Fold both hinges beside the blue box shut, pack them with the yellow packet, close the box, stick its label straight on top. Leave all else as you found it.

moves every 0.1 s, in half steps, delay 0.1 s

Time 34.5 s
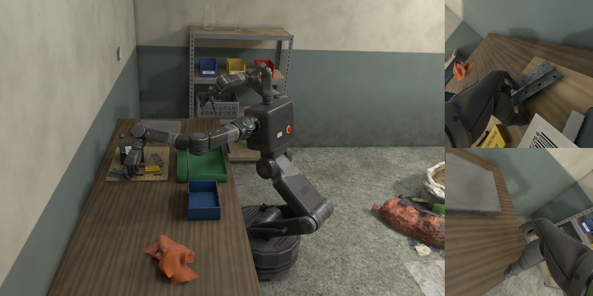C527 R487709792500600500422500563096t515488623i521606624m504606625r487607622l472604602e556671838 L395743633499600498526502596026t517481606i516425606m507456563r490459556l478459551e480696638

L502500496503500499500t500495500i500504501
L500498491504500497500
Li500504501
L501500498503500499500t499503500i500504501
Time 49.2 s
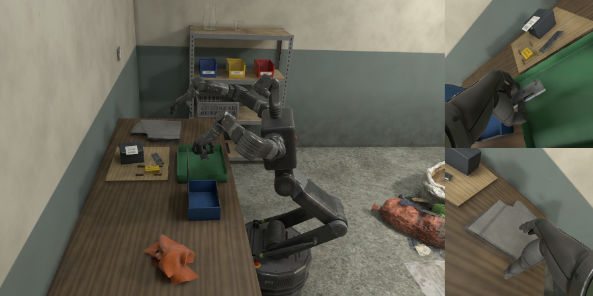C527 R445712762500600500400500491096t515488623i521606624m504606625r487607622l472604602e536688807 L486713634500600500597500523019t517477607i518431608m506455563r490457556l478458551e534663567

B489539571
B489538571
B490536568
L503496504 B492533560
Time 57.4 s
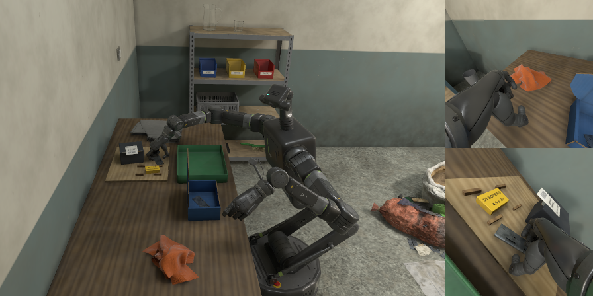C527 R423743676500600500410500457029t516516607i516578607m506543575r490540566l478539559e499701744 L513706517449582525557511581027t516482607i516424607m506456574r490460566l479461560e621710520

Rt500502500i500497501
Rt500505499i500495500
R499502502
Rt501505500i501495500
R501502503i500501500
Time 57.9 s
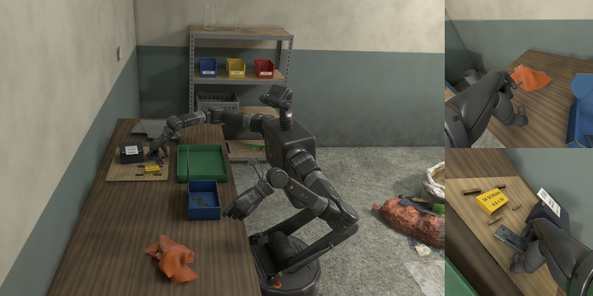C527 R423743676500600500410500457023t516520606i516574607m506543575r490540566l478539559e499701744 L513707517449582525557511581027t516482607i516424607m506456574r490460566l479461560e621710520

R501502503
R499502502
Rt500501500
R498502499t500503500
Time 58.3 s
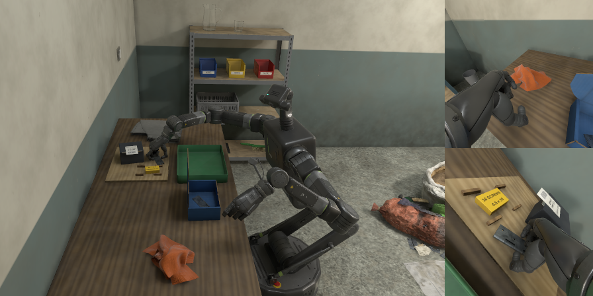C527 R423743676500600500410500457021t517522606i517574607m506543575r490540566l478539559e499701743 L513706517449582525557511581027t516482607i516424607m506456574r490460566l479461560e621710520

hold
Rt500499500i500500501
Rt500502499i500497500m500500498r500500499l500501499
Rt500505499i501494499m500500497r500500497l501501498
R501498503t500508498i501492498m500500497l501501497
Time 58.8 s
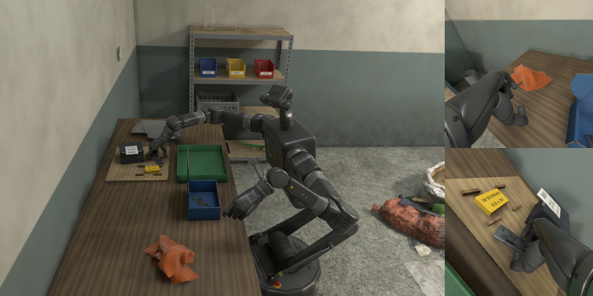C527 R422743676500600500410500457020t517523606i517574607m506543574r490540566l478539559e499701743 L513706517449582525557511581027t516482607i516424607m506456574r490460566l479461560e621710520

R504486502t501505499i501495499m500500497r500500497
R504468502t500503499i500496499m500500497r500500497l500500498
R504438500t500503499m500500497r500500497l500500498
R511416497t500505499i501494499m500500497r500500497l500500498
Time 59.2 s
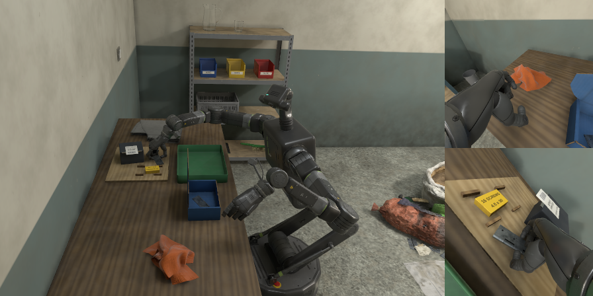C527 R422741676500600500410500457017t517525606i517572607m506543570r490540562l479540556e499700743 L513707517449582525557511581027t516482607i516424607m506456574r490460566l479461560e621710520

R532414488t500506498m500500497l500501498
R556422478500498500500t500507498i501493498m500500497r500501498l500501498
R573426472500496500500t500508498i501492497m500500497r500501498 L502498501
R582430468i501491496m500501498l500501498
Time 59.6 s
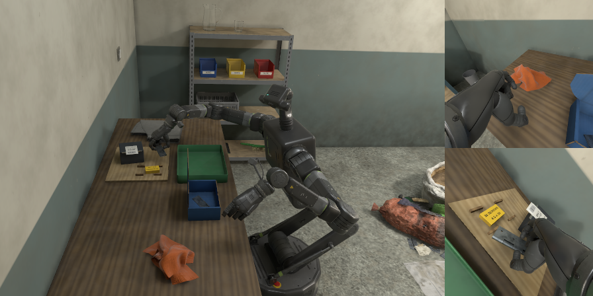C527 R428725673500600500410500456017t517525606i517572608m506543567r490540559l478540553e499693744 L513706517449582525557511581027t516482607i516424607m506456574r490460566l479461560e621710520

R584436464500498500500t501508497m500501498r500501498
R585440458
R583448450501496498500
R581454444t500508497m500501499r499501499e495464477
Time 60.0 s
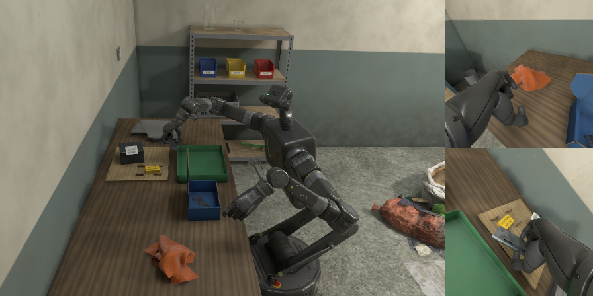C527 R446711665499600500411499455018t518525607i517571608m506544564r490541557l478541552e500687744 L513706517449582525557511581027t516482607i516424607m506456574r490460566l479461560e621710520

R576464437498496499500
R574470431498496499500
R573476422
R571482418501496498500
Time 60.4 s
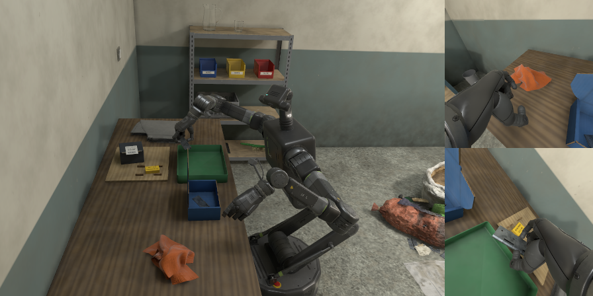C527 R464703649500600500412500452018t518525606i517571608m506545563r490542556l478541551e498679734 L513706517449582525557511581027t516482607i516424607m506456574r490460566l479461560e621710520

R570486415500494500500
R568490414
R564492417500496500500
R561498415
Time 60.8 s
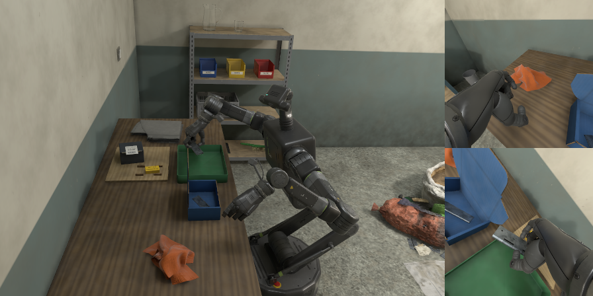C527 R478701630500600500414500450018t518525606i517571608m506545563r490542556l478541551e495673717 L513707517449582525557511581027t516482607i516424607m506456574r490460566l479461560e621710520

R554506415498496499500
R548514412
R539524409500496500500
R531534407500496500500
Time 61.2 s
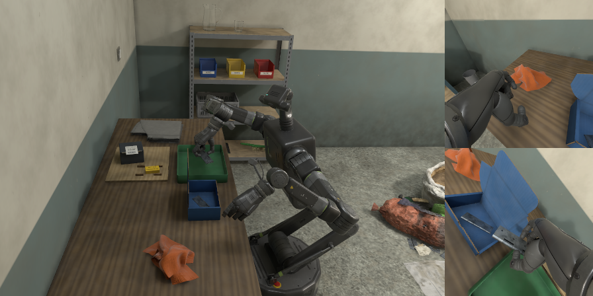C527 R489703611500600500415500447018t518525606i517571608m506545563r490542556l478541551e495671699 L513706517449582525557511581027t516482607i516424607m506456574r490460566l479461560e621710520

R523544405
R516550406497498501500e517514411
R513552407497496501500e526502416
R511550415e528504420
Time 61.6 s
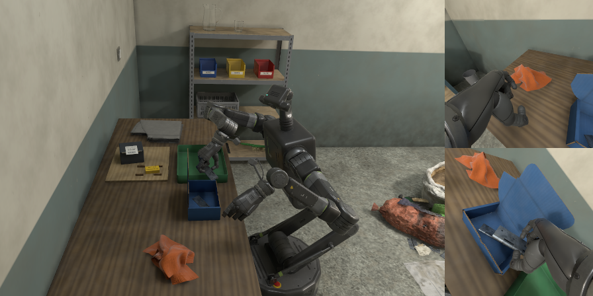C527 R493714590501600500416501446018t518525606i517571608m506545563r490542556l478541551e499674680 L513707517449582525557511581027t516482607i516424607m506456574r490460566l479461560e621710520

R508530448
R502512483
hold
hold
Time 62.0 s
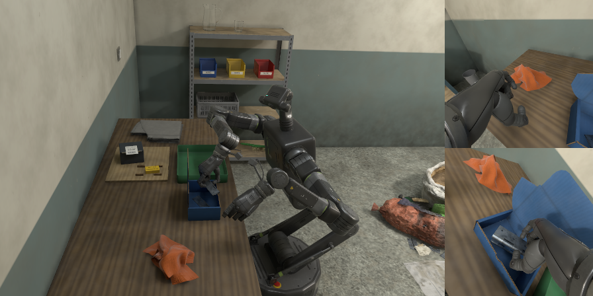C527 R494719580500600500417500445018t518525606i517571608m506545563r490542556l478541551e501674674 L513707517449582525557511581027t516482607i516424607m506456574r490460566l479461560e620710520

Rt499508497i502491496r500501499l500500499
hold
R499502502
R482526499
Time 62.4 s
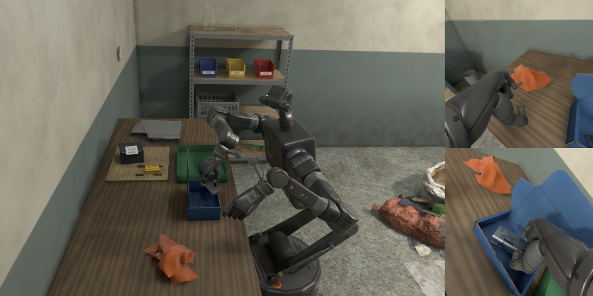C527 R494719581500600500417500445018t517525606i517571608m506545563r490543556l478542551e501674674 L513706517449582525557511581027t516482607i516424607m506456574r490460566l479461560e620710520

R469552499
R472568501
R486568501
R496564503
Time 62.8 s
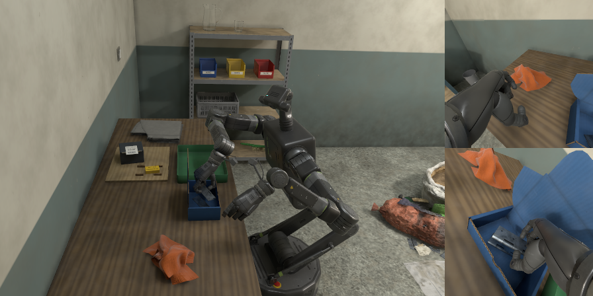C527 R489729580500600500417500445018t517525606i517571608m506545563r490543556l478541551e499680674 L513707517449582525557511581027t516482607i516424607m506456574r490460566l479461560e620710520

R504554502e496542491
R504540502e497542494
R503524504e497532496
R500510504e499518497
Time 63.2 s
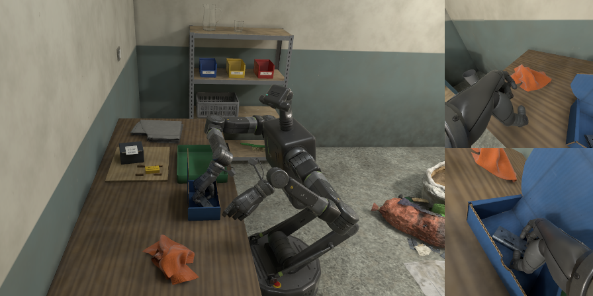C527 R488741580500600500417500445018t517525606i517571608m506545563r490543556l478541551e498688673 L513706517449582525557511581027t516482607i516424607m506456574r490460566l479461560e621710520

R501500503e500508496
R501498503502500501500
hold
hold
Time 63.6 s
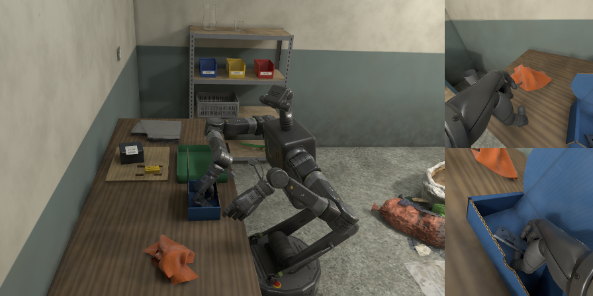C527 R488743580500600500417500445018t517525606i517572608m506545563r490543556l478541551e497690673 L513707517449582525557511581027t516482607i516424607m506456574r490460566l479461560e620710520

Rt500506498i501493497
R502496501t500502499i500497499
R502494501t500499500i500501500
R501490503t500499500
R503478504t500498500i500503500
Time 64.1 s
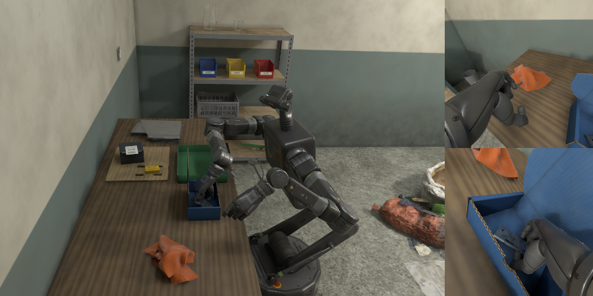C527 R488743580500600501417500445019t517525606i517572608m506545563r490543556l478541551e498690673 L513707517449582525557511581027t516482607i516424607m506456574r490460566l479461560e620710520

R503460504t499495500i499504500m500499502r500499502l500499501
R504430502t499494500m500499505r500498504l500499503
R505410503m500500506l501498506
R521408512m500500506r500499506
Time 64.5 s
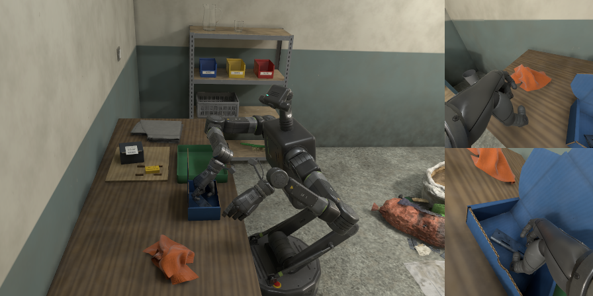C527 R489732580500600500417500445025t516520606i516576608m506544566r490541558l478540552e499683673 L513707517449582525557511581027t516482607i516424607m506456574r490460566l479461560e620710520

R536424527m500500506l501500502e507446516
R540456561502502501500m500499505r500500504l501500502e500442541
R535484595504506502500
R530500610505508503500r500500502l500500502
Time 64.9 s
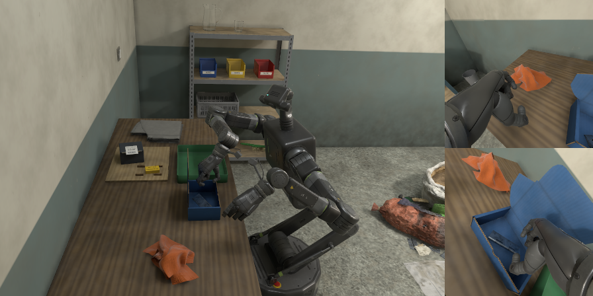C527 R494720586499600501416500445027t516518606i516576608m506544573r490541563l478540556e499674678 L513706517449582525557511581027t516482607i516424607m506456574r490460566l479461560e621710520

R527504613506508501500r500500502l500500502
R515504609506508501500
R499502605508508502500
R480504599508508502500
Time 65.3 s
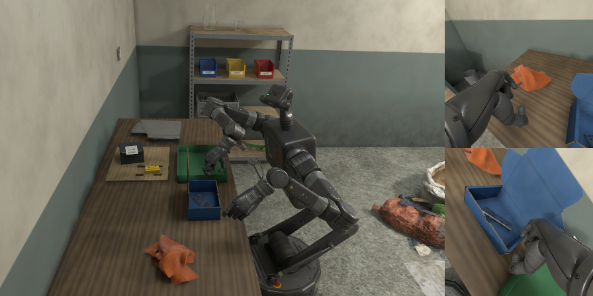C527 R499720611497600505413500451026t516518606i516576608m506544574r490541566l478539559e496670699 L513707517449582525557511581027t516482607i516424607m506456574r490460566l479461560e621710520

R465506593508508502500
R448506586508510502500
R435504581510510503500
R422504576510510503500
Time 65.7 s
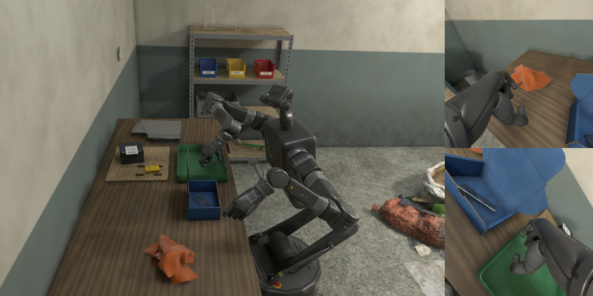C527 R491722631496599510410501456026t516518606i516576608m506544574r490541566l478539559e495672716 L513706517449582525557511581027t516482607i516424607m506456574r490460566l479461560e621710520

R414506569507510504500
R411504558507510504500
R407504549507510504500
R402502533507510504500
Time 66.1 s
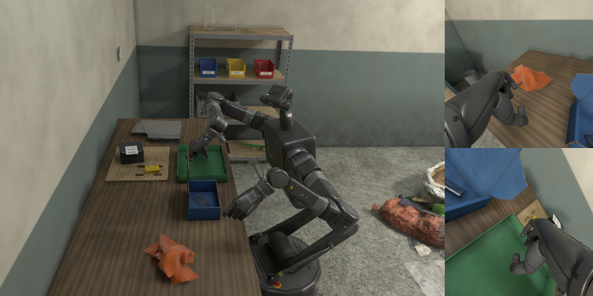C527 R472723644495598516407501463026t516518606i516576608m506544574r490541566l478539559e496675726 L513706517449582525557511581027t516482607i516424607m506456574r490460566l479461560e621710520

R396504523507508504500
R395502508505506503500
R394502498504506505500
R389500489504506505500
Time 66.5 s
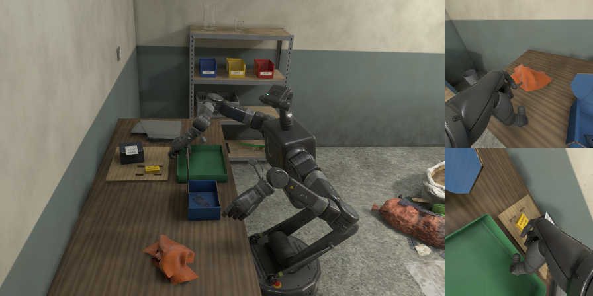C527 R453724648495598521405502468026t516518606i516576608m506544574r490541566l478539559e495677724 L513707517449582525557511581027t516482607i516424607m506456574r490460566l479461560e621710520

R388502484504506505500
R387500481503506504500
R396500481503504504500
R435500489
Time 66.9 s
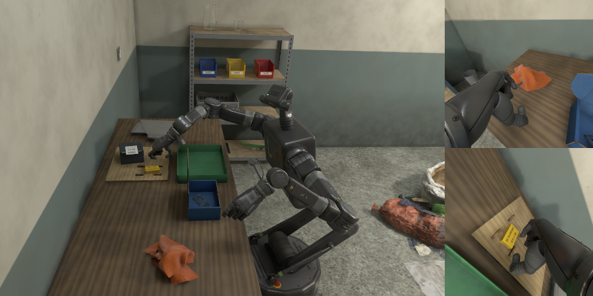C527 R429725646494597525404501472026t516518606i516576608m506544574r490541566l478539559e493680711 L513707517449582525557511581027t516482607i516424607m506456574r490460566l479461560e621710520

R478498495
R500496500
hold
R502498501499502502500
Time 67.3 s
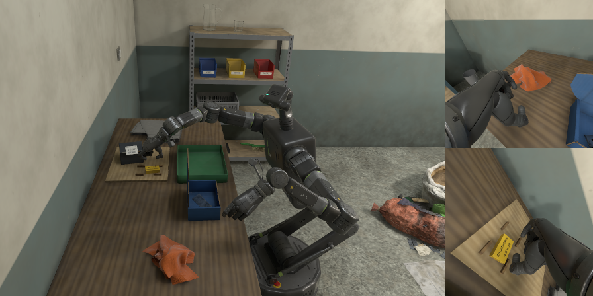C527 R420725644494597525404501473027t516518606i516576608m506544574r490541566l478539559e492681704 L513706517449582525557511581027t516482607i516424607m506456574r490460566l479461560e621710520

R502498501
R502498501500500500500
hold
hold
hold
